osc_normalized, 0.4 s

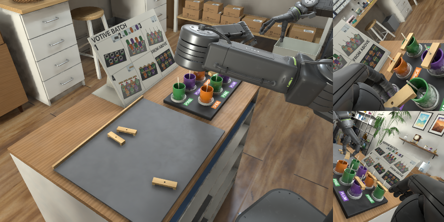R 520 -257 187, -3 44 -90, 59 73 34, 81, tips 13 -10 103, 18 89 104, 3 90 105, -11 90 102, -24 88 86. L 495 106 146, 0 0 -100, -100 8 0, 14, tips 12 -25 105, 20 -51 105, 5 -51 105, -8 -35 47, -18 -35 43. Base. Camera -129 807 662, 63 -46 -62, -59 -81 1

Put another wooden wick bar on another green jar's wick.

[0.000, -0.002, -0.001, 0.000, 0.000, 0.000, -1.00, 0.000, 0.000, 0.000, 0.000, 0.000, 0.000, 0.000, 0.000, 0.000, 0.000, 0.000, 0.000, 0.000, 0.000, 0.000, 0.115, -0.138, 0.001, -0.005, 0.017, 0.415, 1.00, 0.000, 0.000, 0.000, 0.000, 0.000, 0.000, 0.000, 0.000, 0.000, 0.000, 0.000, 0.000, 0.000, 0.000, 0.000, 0.000, 0.000, 0.000]
